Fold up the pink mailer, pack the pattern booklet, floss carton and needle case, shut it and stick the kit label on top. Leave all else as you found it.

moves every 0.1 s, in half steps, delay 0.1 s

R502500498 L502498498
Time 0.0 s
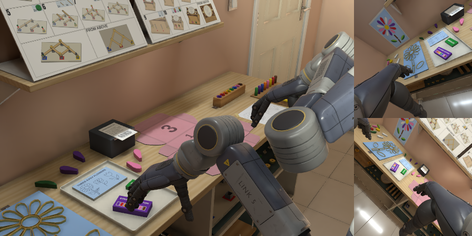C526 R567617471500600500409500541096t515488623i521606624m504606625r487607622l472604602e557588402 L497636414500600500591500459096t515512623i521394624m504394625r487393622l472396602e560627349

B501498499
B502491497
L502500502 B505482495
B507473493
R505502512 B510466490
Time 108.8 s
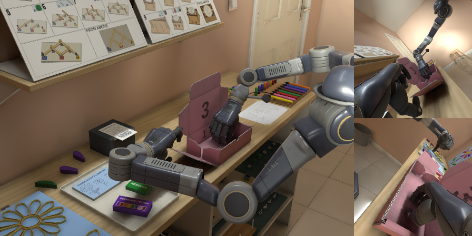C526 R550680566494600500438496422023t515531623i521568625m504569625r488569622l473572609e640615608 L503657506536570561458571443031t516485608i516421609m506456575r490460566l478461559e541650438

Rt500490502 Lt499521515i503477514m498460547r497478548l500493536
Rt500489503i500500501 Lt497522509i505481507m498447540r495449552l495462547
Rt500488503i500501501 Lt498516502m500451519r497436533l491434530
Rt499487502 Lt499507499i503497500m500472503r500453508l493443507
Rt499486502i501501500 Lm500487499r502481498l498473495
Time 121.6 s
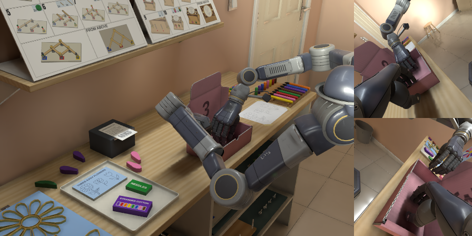C526 R550680567495600503438500421030t514524624i521570625m504569625r488569622l473572609e639614608 L525666534510598518440521423030t515476624i521430625m504431625r487430622l472429609e538649448

R506512502i500497500 L500514500t500513500i499486501m501484501r500487500l501488500
R506486502m500501500e506484504 L502492500t500520500i499474500m501473500r500482500l500480499
R504458502t505502499e506468506 L508468496494498504500t500525500i499463497m501467498r501481501l500477496
R504432498t497497500i500501500e506458506 L515446483498494502500t500526498i500473497m500475499r500474499l500480493
R508426494t494495500i500502500 L504456462498478502500i500488498m499488500
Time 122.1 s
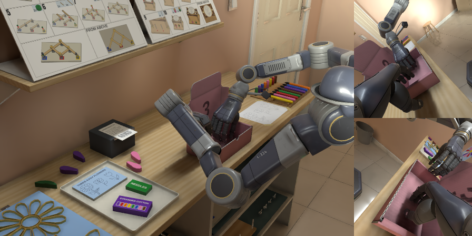C526 R550674568496600503438500421025t522529624i521567625m504570625r488570622l473573610e640608609 L525661534510598515440518422084t515499625i520399625m505400625r488410623l472405607e537647447

R506428494t494495500i500503500 L485478449496464500500i501499500r500488499l500493496
R509438490t496497500 L473494448494456498500
R515448489e510470505 L469500450494456498500
R512470493e504478500 L469502452494456500500
R506490496 L467500452494456500500e520510465
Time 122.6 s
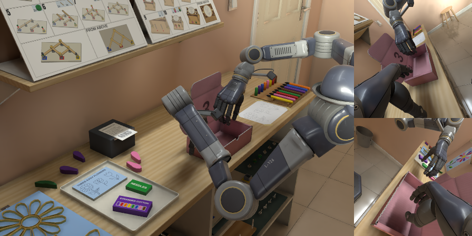C526 R553657566496600503438500421032t515524624i521570625m504570625r488570622l473573610e642599610 L519657520505599513472514405096t515512623i521394624m504393625r488393622l473397603e543652436

L461500456494456500500e516506469
L454502457494456500500e513502477
L448504463494456498500
L438502466494456498500
L428502472494456500500
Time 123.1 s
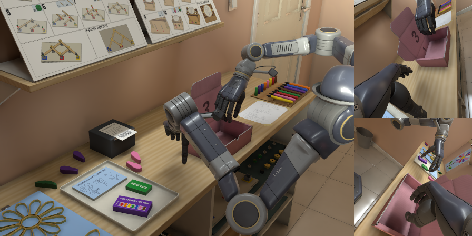C526 R553656566496600503438500421032t515524624i521570625m504570625r488570622l473573610e642599610 L506657509502600509515509402096t515512623i521394624m504393625r488393622l473397603e546652430

L419502479494458502500
L415502485496462500500
L415504489496464500500
L414504491496466502500
L414502491496466502500e469468514
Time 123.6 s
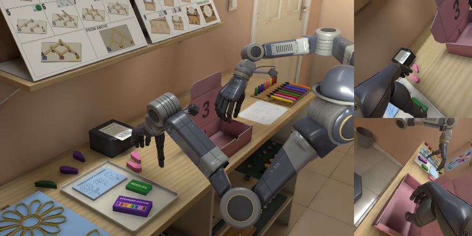C526 R553657566496600503438500421032t515524624i521570625m504570625r488570622l473573610e642599610 L482658504501600505551504414096t515512623i521394624m504393625r488393622l473397603e540647432

L414502491496466500500e467464516
L414504491496466500500
L420510491496468502500
L426518492496472502500
L442534495498480500500
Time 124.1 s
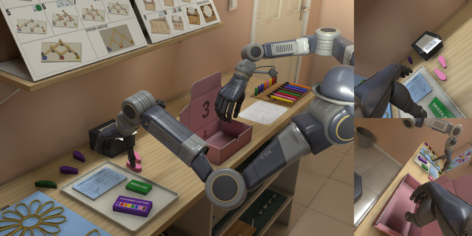C526 R553657566496600503438500421032t515524624i521570625m504570625r488570622l473573610e642599610 L458661501500600501575500434096t515512623i521394624m504393625r488393622l473397603e532638438

L460546496498488502500
L474548496
L486542497
L496524500
L500508500
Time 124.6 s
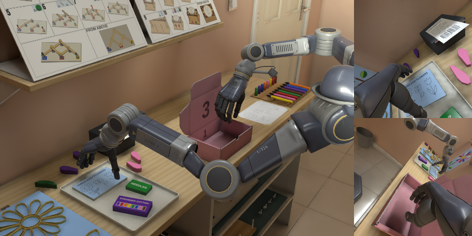C526 R553657566496600503438500421032t515524624i521570625m504570625r488570622l473573610e642599610 L449672500500600500580500441096t515512623i521394624m504393625r488393622l473397603e532639442

hold
hold
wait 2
R504500500 L504496498
hold
hold
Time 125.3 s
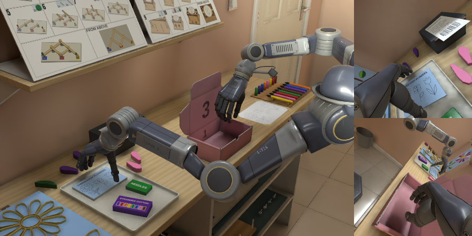C526 R553657566496600503438500421032t515524624i521570625m504570625r488570622l473573610e643599610 L448672500500600500580500440096t515512623i521394624m504393625r488393622l473397603e532639442

hold
hold
Re500530500 Le498498506
Re498556498
Re496570494
Re495572490
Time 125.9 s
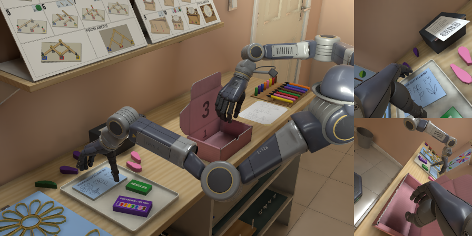C526 R553657566496600503438500421032t515524624i521570625m504570625r488570622l473573610e643609609 L449672500500600500580500440096t515512623i521394624m504393625r488393622l473397603e532639442

Re491570485
Re491564483
Re493542488
Le496492498
hold
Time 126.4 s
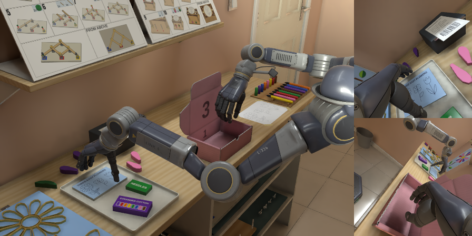C526 R553657566496600503438500421032t515524624i521570625m504570625r488570622l473573610e642622606 L448672500500600500580500440096t515512623i521394624m504393625r488393622l473397603e532639441

hold
hold
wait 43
L504512498
L504526496
L502528496
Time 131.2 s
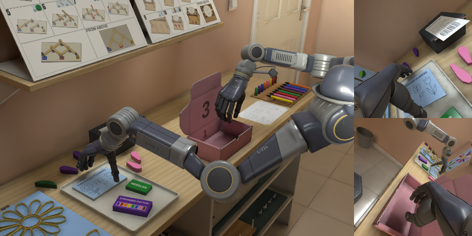C526 R553657566496600503438500421032t515524624i521570625m504570625r488570622l473573610e642622606 L449674500500600500580500440096t515512623i521394624m504393625r488393622l473397603e532640441

L502522498
L506512498
L512504495
L512502493
L512504493
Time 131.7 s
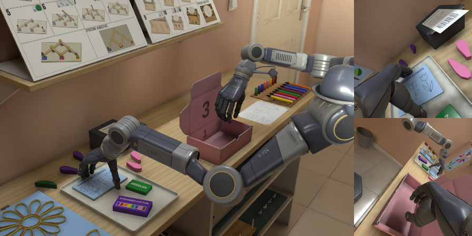C526 R553657566496600503438500421032t515524624i521570625m504570625r488570622l473573610e642622606 L450679499500600500580500440096t515512623i521394624m504393625r488393622l473397603e534642440

L506506496m500501500
L500506500
L498502502
hold
hold
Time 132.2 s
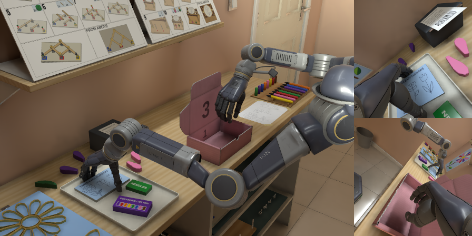C526 R553657566496600503438500421032t515524624i521570625m504570625r488570622l473573610e642622606 L450680498500600500580500440096t515512623i521394624m504394625r488393622l473397603e535643440

Lt500498501i500502501m500501500r500501500l499501501
Lt500489502i500511502m500510500r500509500l500505503
Lt500490501m500512500r500512500
Li500506501m500511501r500511500
Lt500496501i500501500m500500501r500499500l500504502
Lt499491502i500503501r500499500
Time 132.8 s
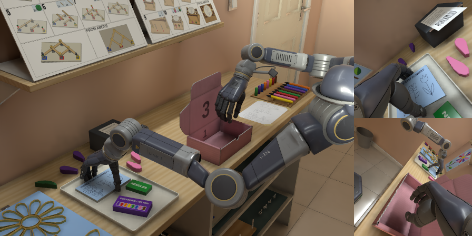C526 R553657566496600503438500421032t515524624i521570625m504570625r488570622l473573610e642622606 L450680498499600500580500440091t516508623i521401625m504401625r487402622l473402606e535643440

Lt498485503i500505501m500501500l500502501
Lt499485503i500506502
Li499508501m500504500
L502500500t500487502r500502500
hold
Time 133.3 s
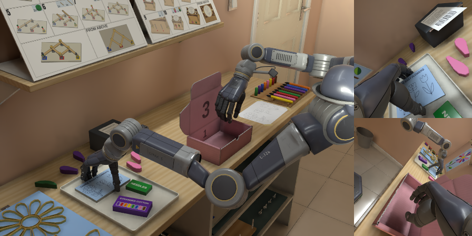C526 R553657566496600503438500421032t515524624i521570625m504570625r488570622l473573610e642622606 L450680498500600500580500440091t515506625i521400625m504399625r487400621l472405607e535643440

hold
R515492513498514500500 L502490500
R536484536498536500500 L502472500
R551478555498552500500 L508448500r500503501
R558476562498560500500 L518428501
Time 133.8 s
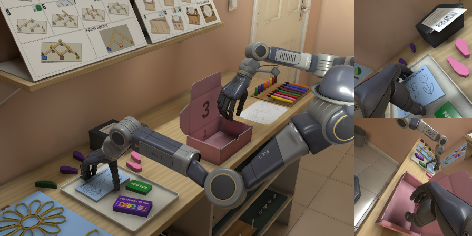C526 R558655571497600503425500434032t515524624i521570625m504570625r488570622l473573610e653622608 L450676498500600500580500440091t515506625i521400625m504400625r487400621l472405607e534641440

R560474564498564500500e588486505 L532420504
R558474564496564498500 L546420507e495484484
R558474564496562498500 L570440508502500500500i500508502r500501500e509504477
R558474564498562498500 L597468512504502502500
R555476559498560498500 L615488515
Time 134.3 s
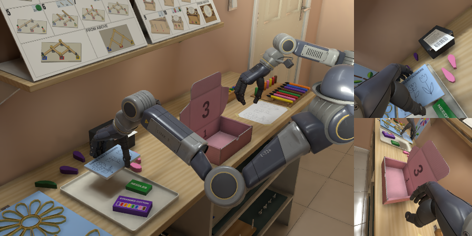C526 R574648589499600501401499489032t515524624i521570625m504570625r488570622l473573610e676618607 L464658500499600501580502440091t515506625i521400625m504400625r487401622l472405607e536643434

R549478553498554500500 L621494517502500502500
R534484536498536500500 L623498517504500504500
R513494515 L621500519504502504500e545544493
R502498502500502498500 L619502527502502502500e534534502
L614502541502502502500e525528518
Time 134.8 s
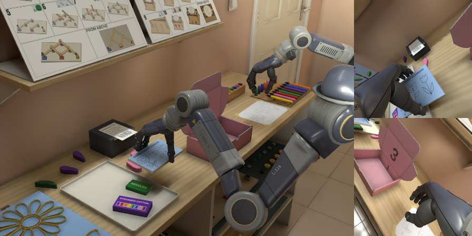C526 R583644599500600500403500522032t515524624i521570625m504570625r488570622l473573610e682617606 L496657505494600504580507440091t515506625i521400625m504400625r487401622l472405607e548656432

R500500498 L605502560e510520535
L594504576502500502500e493508550
L583506589502500502500e480498561
L572506598502502500500e474492575
L566506600502502500500e473486583
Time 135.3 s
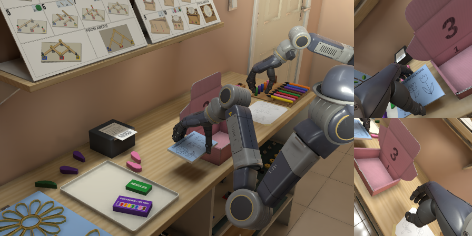C526 R583644599500600500402500522032t515524624i521570625m504570625r488570622l473573610e682617606 L522658525492600506579510440091t515506625i521400625m504400625r487401622l472405607e547657447

L566506600504500502500e479482587
L566504600504500502500e487478591
L566504600504502502500e494476596
L559504588e501478586
L546504569502500502500e506482568
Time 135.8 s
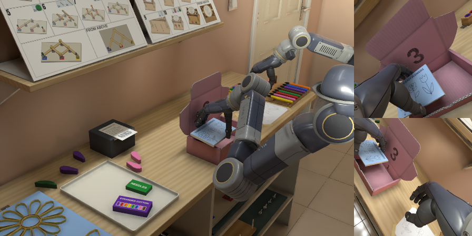C526 R583644599500600500402500522032t515524624i521570625m504570625r488570622l473573610e682617606 L542660556490599508579513439091t515506625i521400625m504400625r487401622l472405607e543651472

L530500542
L513498515
hold
hold
hold
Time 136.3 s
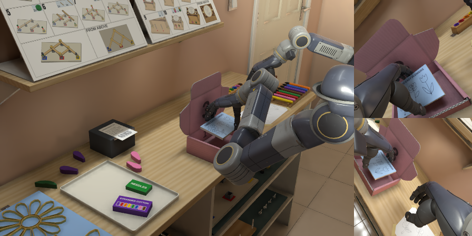C526 R583644599500600500402500522032t515524624i521570625m504570625r488570622l473573610e682617606 L546660562489599508579513440091t515506625i521400625m504400625r487401622l472405607e544650477

L500500498
hold
R500498496
hold
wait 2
L498506498
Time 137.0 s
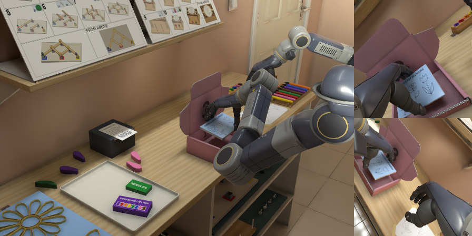C526 R583644599500600500402500522032t515524624i521570625m504570625r488570622l473573610e682617606 L546661562489599508578513439091t515506625i521400625m504400625r487401622l472405607e544650477

L496516498
L498528498
L500536498
L500540496500500500500
L500542496498500498500
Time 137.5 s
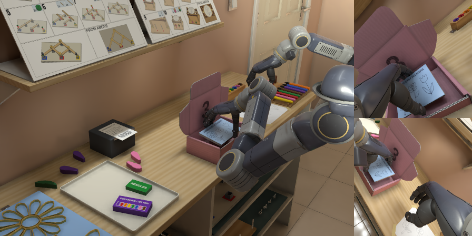C526 R583644599500600500402500522032t515524624i521570625m504570625r488570622l473573610e682617606 L545669562489599508578513439091t515506625i521400625m504400625r487401622l472405607e547654474

L500542498496500494500
L500540498494500492500e504506492
L500532498e500502492
L500522498
hold
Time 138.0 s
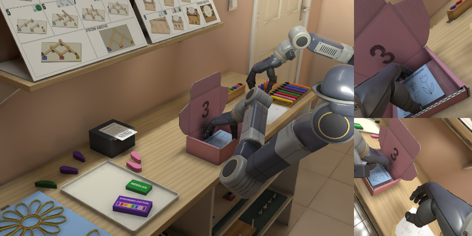C526 R583644599500600500402500522032t515524624i521570625m504570625r488570622l473573610e682617606 L545679562494600505579508439091t515506625i521400625m504400625r487400622l472405607e549656471

L502502496
Lt499488501i501508501r501503501
hold
hold
L500498498t500487502i500507501r500501500
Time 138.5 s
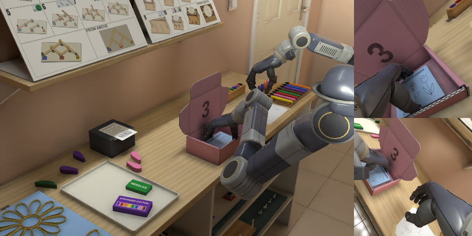C526 R583644599500600500402500522032t515524624i521570625m504570625r488570622l473573610e682617606 L545679562494600505579508439091t514506624i522401625m504400625r488401622l472405607e549656471

L498498498
L498498496
L498498496
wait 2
Lt500493501i500503501m500502500
Lt500499500i500499500m500500501r500500501
Lt500502500i500499500m500498500r500498500l500499499
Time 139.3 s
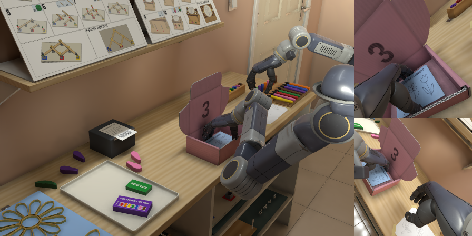C526 R583644599500600500402500522032t515524624i521570625m504570625r488570622l473573610e682617606 L545679561494600505579508439092t514507624i522400625m504400625r488400622l472405607e549656471

Lt500503500i500498500m500497500r500497500l500497499
Lt500503500i500497500m500496500r500496500l500496498
Lt500503499
Lt500504499m500496499r500499500
Lt500505499m500496499
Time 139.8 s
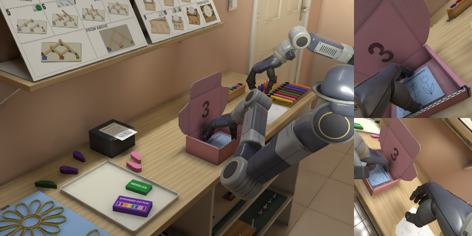C526 R583644599500600500402500522032t515524624i521570625m504570625r488570622l473573610e682617606 L545679561494600505579508439095t514508624i522396625m504398626r488396622l473403606e549656471

Lm500495499
Lt501506498
Lt501507498m500494498
hold
Lt501508497m499493498
L500494498t501508497
L500484498t501509497m499492498
L500480498m500491498
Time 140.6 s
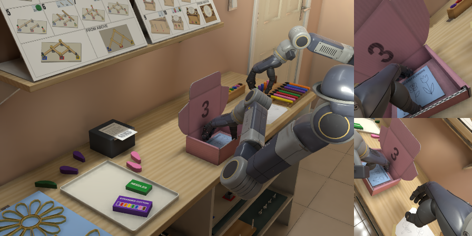C526 R583644599500600500402500522032t515524624i521570625m504570625r488570622l473573610e682617606 L545677562494600505579508439096t515508624i522397625m504399626r488396622l473402606e548656471

Lm500490498
hold
Lm499490498
Lm499489498
L500496496t501500501i499505501m499498499r500502500l500503502
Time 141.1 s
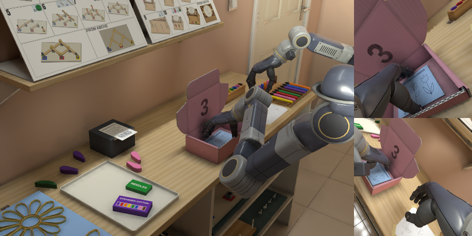C526 R583644599500600500402500522032t515524624i521570625m504570625r488570622l473573610e682617606 L545677561494600505579508439096t515508624i522397625m504397626r488396622l473402606e548656472

L500486496t500494500i499506500m500509499r500511500
L500476498i499506500m500510499
L502472498t500495500i500503499m500505500r500504500
L502474498t500496500i500505500m500504500r500502500
L500482498t500485501i500508501m500505500
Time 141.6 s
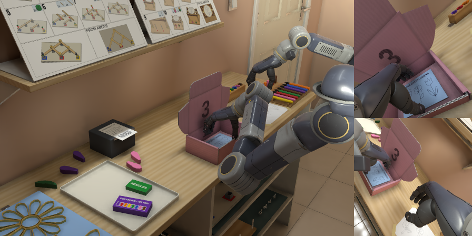C526 R583644599500600500402500522032t515524624i521570625m504570625r488570622l473573610e682617606 L545671562494600505579508439081t515501624i521405625m504405625r488405622l473406607e547654474

Lt500498500i500503500m500503500r500501500
Lt500501500r500501500
hold
hold
hold
L502470496i500501500r499504500l500504502
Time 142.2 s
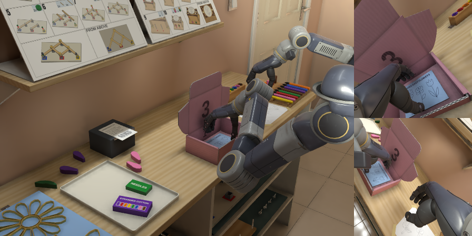C526 R583644599500600500402500522032t515524624i521570625m504570625r488570622l473573610e682617606 L545671562494600505579508439075t515498625i521408625m504408625r488407622l473406607e547653474

L503440490500502500500t500490500i500507500m500503500
L500434470500506500500t500498500i500503500r500502500e476478501
L493446444498512500500t500491500i500506500m500504500r500501500e476490470
L467468418498522500500t500502499i500499500m500502500e484508425
L440490402498530498500e495522389
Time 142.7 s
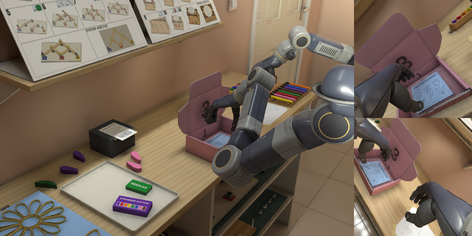C526 R583644599500600500402500522032t515524624i521570625m504570625r488570622l473573610e682617606 L544657553494600505574508433064t515492625i521414625m504411625r487411622l473410609e542651468

L428500398498532498500t500503500e507526380
L428500398498532500500e519522389
L430498398496532500500e524514401
L430498398496532500500e525506413
L428500398496534500500e521498425
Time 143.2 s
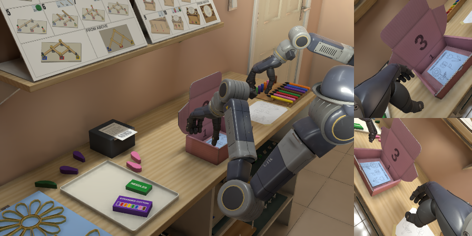C526 R583644599500600500402500522032t515524624i521570625m504570625r488570622l473573610e682617606 L524657525496600504551505414068t515494624i521412625m504412625r487411622l473410609e547656438

L426502399498536500500e514490437
L422502401498538498500
L422504403496542498500
L421504407496546500500
L419504411496548500500
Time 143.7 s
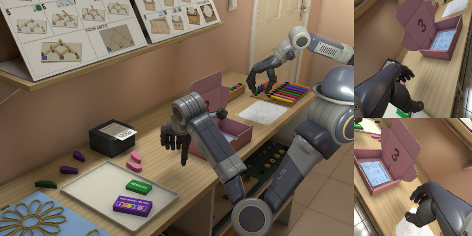C526 R583644599500600500402500522032t515524624i521570625m504570625r488570622l473573610e682617606 L500658496499600502512503401067t515494625i521412625m504412625r487411622l473410609e546650424

L419508411496546500500
L423514415496544500500
L430528426498536500500e464448498
L442542438498526502500e472460502
L459552451498512502500e486480503
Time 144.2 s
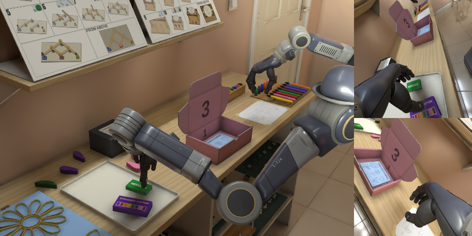C526 R583644599500600500402500522032t515524624i521570625m504570625r488570622l473573610e682617606 L481663476501600501477501403067t515494625i521412625m504412625r487411622l473410609e536636423

L474550468e496496506
L489532483
hold
hold
hold
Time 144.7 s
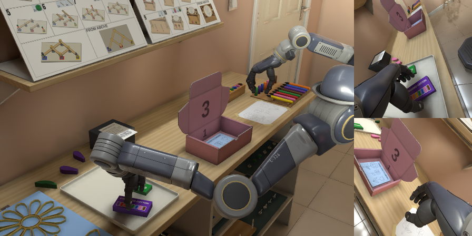C526 R583644599500600500402500522032t515524624i521570625m504570625r488570622l473573610e682617606 L476671470500600500474500403067t515494625i521412625m504412625r487411622l473410609e536636423

hold
hold
hold
L502498502
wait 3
L502516498
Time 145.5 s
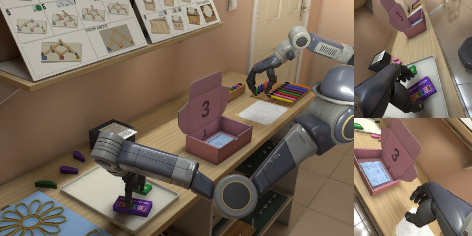C526 R583644599500600500402500522032t515524624i521570625m504570625r488570622l473573610e682617606 L476671470500600500475500403067t515494625i521412625m504412625r487411622l473410609e536636423

L502532498500498500500
L502536498
L502530500
L502516500
hold
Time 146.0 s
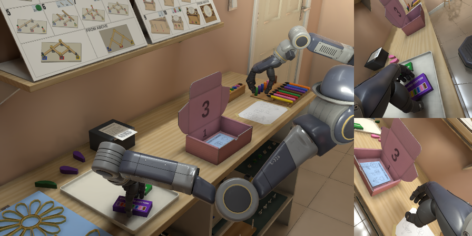C526 R583644599500600500402500522032t515524624i521570625m504570625r488570622l473573610e682617606 L476679470500600500475500403067t515494625i521412625m504412625r487411622l473410609e538639424

L502500498
hold
Lt500496500i500505500m500504500r500504500l500504500
Lt500489500i500513500m500512500r500511500l500512500
Lt500489500i500513500m500512500r500512500l500512500
Lt500489500i500512500m500512500r500512500l499511500
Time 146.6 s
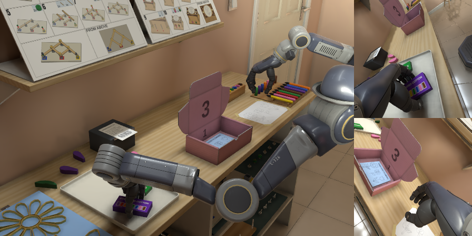C526 R583644599500600500402500522032t515524624i521570625m504570625r488570622l473573610e682617606 L476680470500600500475500403049t515486625i521422625m504422625r487420622l473421609e538639424

Lt500495500i500501500m500505500r500505500l500505500
Lt500498500i500501500m500499500l500503500
Lt500493499i500502500m500499500
Lt500488498i500505499m500501499r500502499
hold
Lt500487498i500508499m500505499l500503500
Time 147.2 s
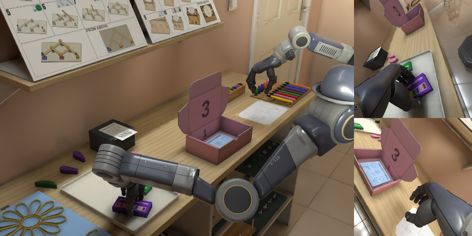C526 R583644599500600500402500522032t515524624i521570625m504570625r488570622l473573610e682617606 L476680470500600500475500403046t516484624i521424625m504423625r487424622l473426609e538639424

Lt500488498r501501500
hold
hold
L502482500
L504462502
L511442511
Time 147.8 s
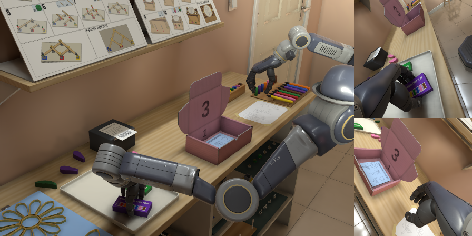C526 R583644599500600500402500522032t515524624i521570625m504570625r488570622l473573610e682617606 L476677470500600500475500403045t516484624i521425626m504424625r488424622l473429609e537638424

L519428521500498500500
L532424534500492500500e498494492
L543432549500484500500e509506490
L558454568502468500500e522530497
L571474582502454500500e534550504
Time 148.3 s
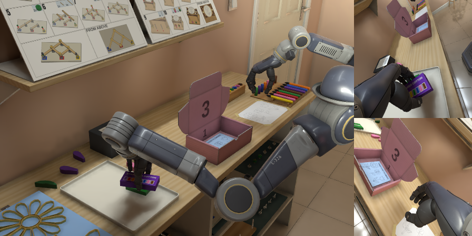C526 R583644599500600500402500522032t515524624i521570625m504570625r488570622l473573610e682617606 L484659480499600500485500401045t515484624i521425626m504424625r488424622l473429609e539640422

L581488591502448500500e537554512
L583496593502446500500e533550520
L580498595504450500500e522540531
L578500597504454500500e508530541
L576502599502460500500e495518552
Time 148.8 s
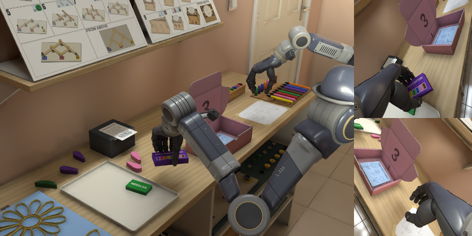C526 R583644599500600500402500522032t515524624i521570625m504570625r488570622l473573610e682617606 L505657505499600501532502405045t515484624i521425626m504424625r488424622l473429609e546652429

L574502601502466500500e486510561
L572502600502470500500e480502571
L572504598502472500500e477496581
L572506598502474500500t499488499e477490591
L570506600502476500500e482484601
